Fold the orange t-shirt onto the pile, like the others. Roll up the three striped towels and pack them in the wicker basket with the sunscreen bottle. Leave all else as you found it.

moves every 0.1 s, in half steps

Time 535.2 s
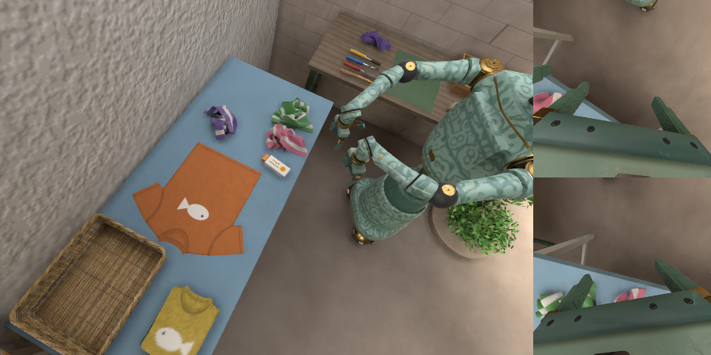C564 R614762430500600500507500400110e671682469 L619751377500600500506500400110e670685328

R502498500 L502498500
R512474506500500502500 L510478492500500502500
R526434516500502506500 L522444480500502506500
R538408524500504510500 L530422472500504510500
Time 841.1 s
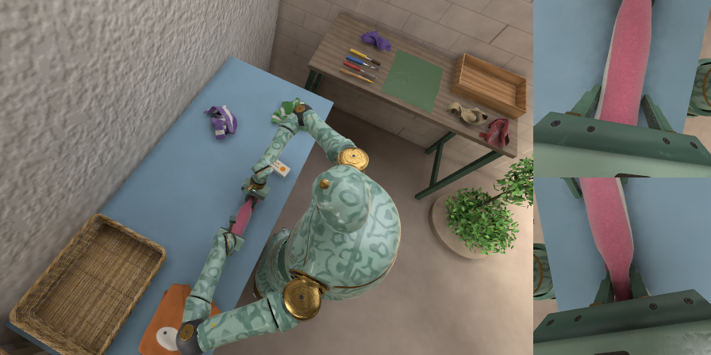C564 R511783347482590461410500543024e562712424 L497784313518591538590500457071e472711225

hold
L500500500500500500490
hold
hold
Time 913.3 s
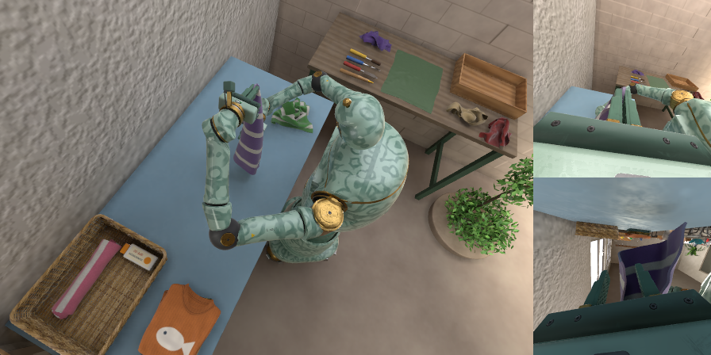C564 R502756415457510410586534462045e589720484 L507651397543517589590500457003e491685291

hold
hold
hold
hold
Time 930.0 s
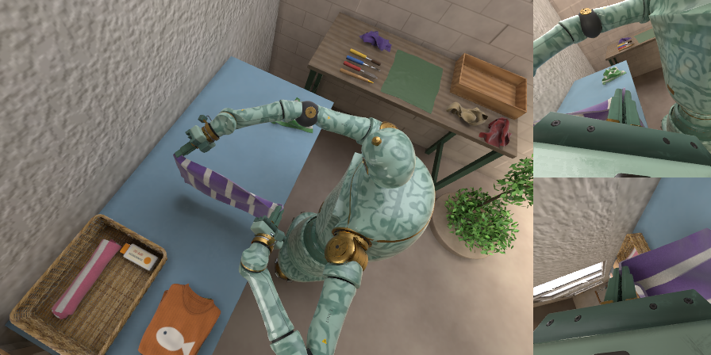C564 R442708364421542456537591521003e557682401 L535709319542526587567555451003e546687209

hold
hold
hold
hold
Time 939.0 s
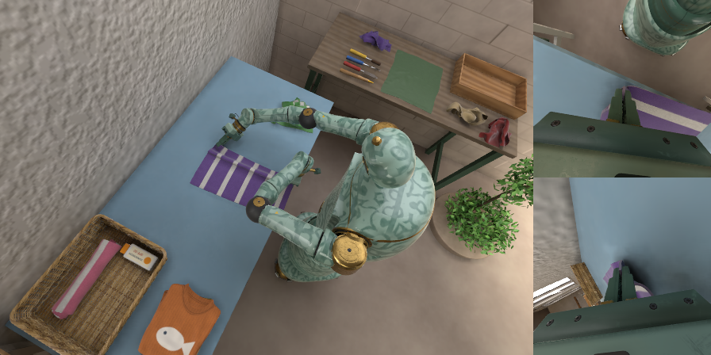C564 R470780423431558456549582531003e572720428 L563779378504600508473509404003e517712319

R510494516 L514496522
R512494520 L518494526
R510496520 L516496526
R508500516 L514500524
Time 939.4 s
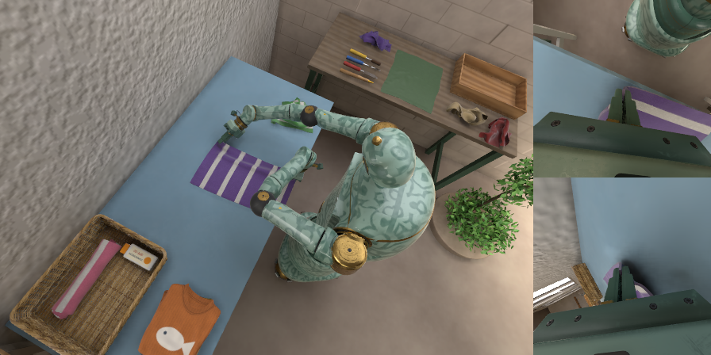C564 R472779427431558456549582531003e574720430 L566779384504600508473508404003e520711324

R508504514 L514504522
R508504514 L512508522
R508504514 L512508522
L508504512
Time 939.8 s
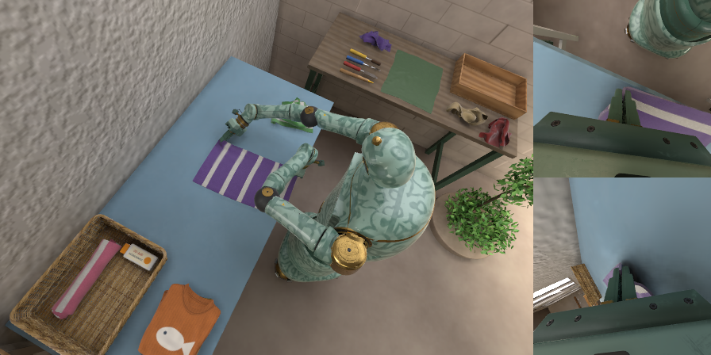C564 R473781430431558456549582531003e574721430 L569780389504600508473508404003e524713328

R502500502
hold
L500498500
hold
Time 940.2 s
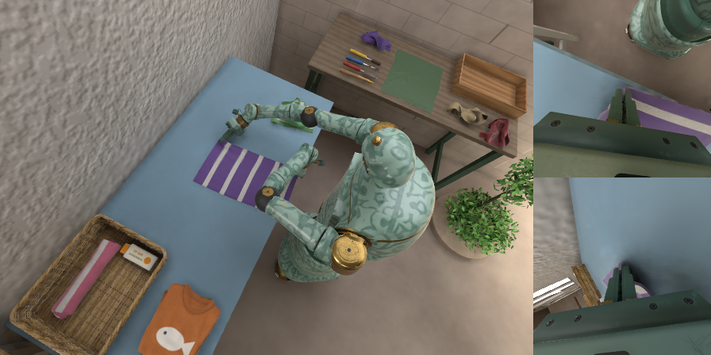C564 R473781430431558456549582531003e574721430 L569780389504600508473509404003e524713328

hold
hold
R502500500
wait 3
R500496500500500500510 L502500500500500500515
R502492500 L502498502500500500516
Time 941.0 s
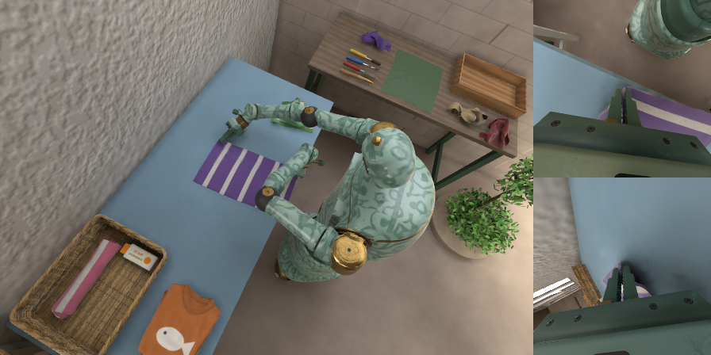C564 R473781430431558456549582530013e574721430 L569780389504600508473509404017e524713328

R508490504 L504488506
R516488510 L506478510
R520486510 L506472510
R520484510 L506472510500500500503
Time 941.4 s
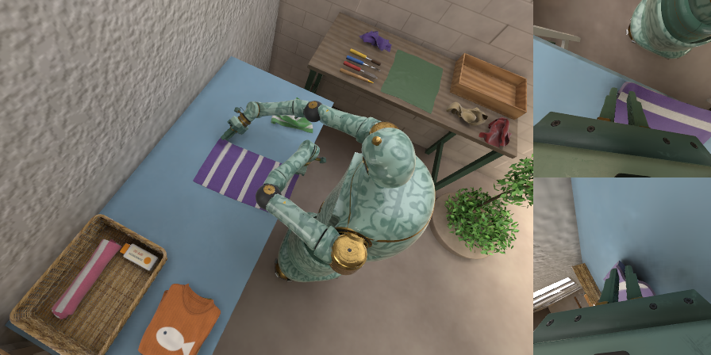C564 R476778432431558456549582531013e578718437 L570776391504600508473508404019e525710330

R520486510 L506472508
R518488510 L506474508
R510492504 L504484506
R504496500
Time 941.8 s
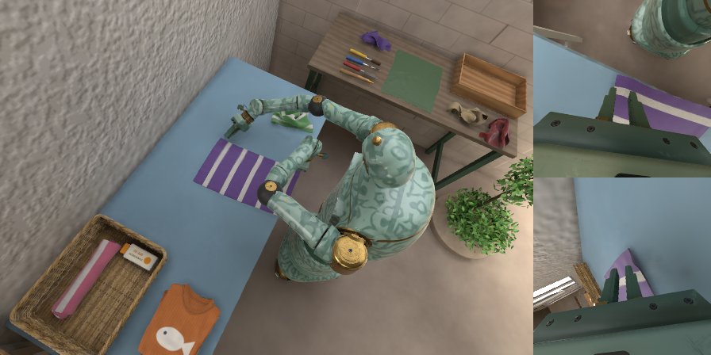C564 R479776434431558456549582531013e583716443 L571771393504600508473508404022e526707332

hold
hold
R506490500508490508503 L474492492506488492500e474516468
R514484498516478514505 L448484484510476484503e452524436
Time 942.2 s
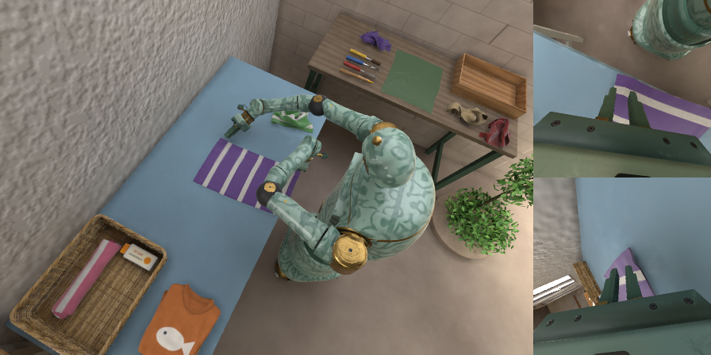C564 R480775434431557455546582534016e583716443 L568771393506599510477511403022e523708329

R516484496518474516500 L438480480512472482500e450522426
R516484498518472516500 L438480480512472482500
R518484500518472516500 L438482482512472484500
R516484498518474516504 L438482482512472484503
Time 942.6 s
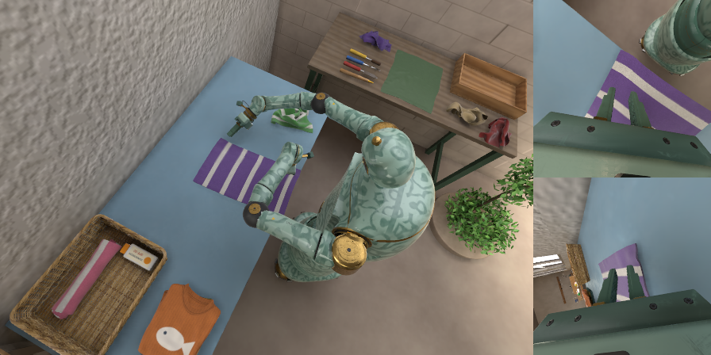C564 R484772434434555450526580554018e586715446 L554767388515596521500522402025e514713312

R516484498518474516500 L438480482512474484500
R516484498518472516500 L438480482512474482500
R518484500516472516500 L438480484512472482500
R518484500516474516504 L438482484512472484504
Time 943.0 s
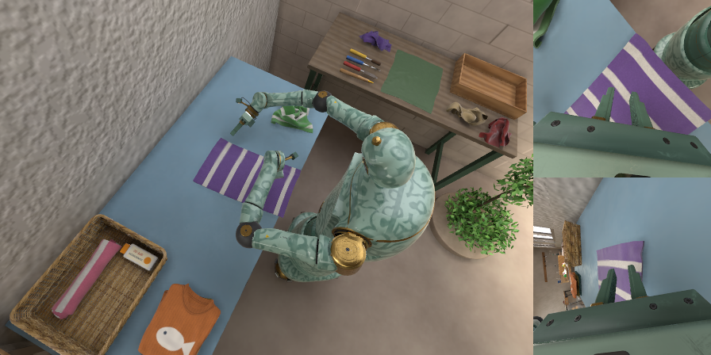C564 R487769434438555444504574567022e588714448 L540762384522591534524529407028e509717296

R518484500518474516500 L438480482512474484500
R518484498518474516500 L438480482512472482500
R516486498518474516500 L436480482512472482500
R516486498516474516503 L436482482512474484500
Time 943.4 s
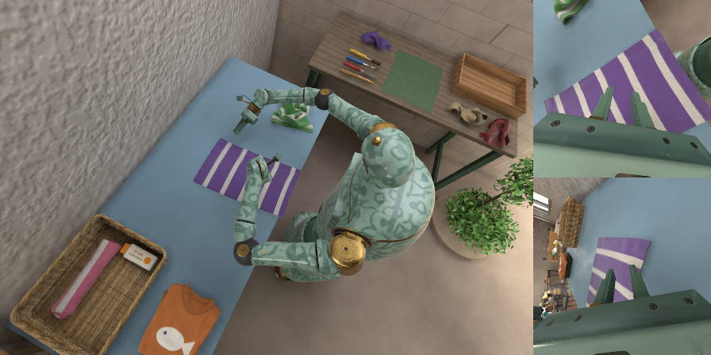C564 R491766434442555440481563576026e589713449 L526758380525584548547533418032e508720283

R516490490514474518500e502490504 L440494480508478482500
R516494482512474520500e506496504 L446506478506482480503
R518498478512474520500 L446510478506484478500
R518500476512474520500 L446512476506484478500
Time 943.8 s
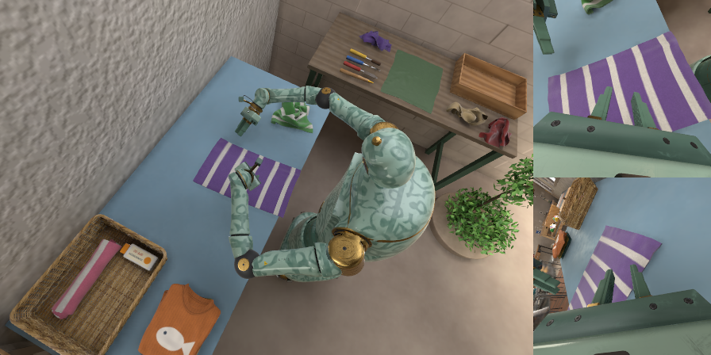C564 R494764430447554435457550576029e591712451 L513758376530577556563528428035e509723274

R516498478512474522500 L446510476508484480500
R516498478512474522504 L446510476508484480500
R518500478512474522500 L446510476506486478500
R518500478512474520500 L444512478506486478500
